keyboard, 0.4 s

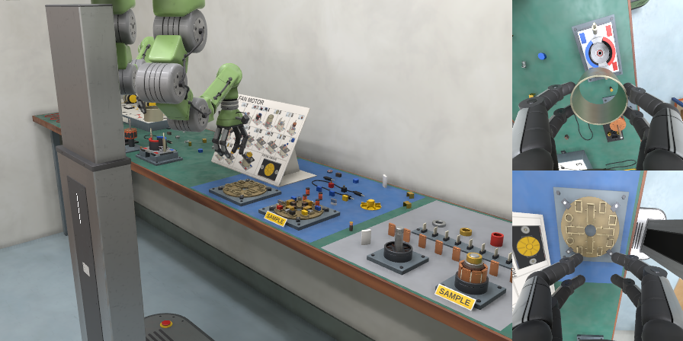R -93 497 1772, 0 100 -1, -73 0 -69, 40, tips 19 -28 147, 18 28 147, -18 28 146, -18 -28 146. L -440 439 2253, -1 100 0, -92 0 -40, 66, tips 19 43 147, 18 -39 146, -18 -38 146, -18 43 147. Base. Camera 641, 0 30 95, 100 2 0

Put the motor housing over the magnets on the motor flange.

L> s1 x15 index 1 0 0 middle 1 1 0 ring 1 0 0 B -15 -54 0.0
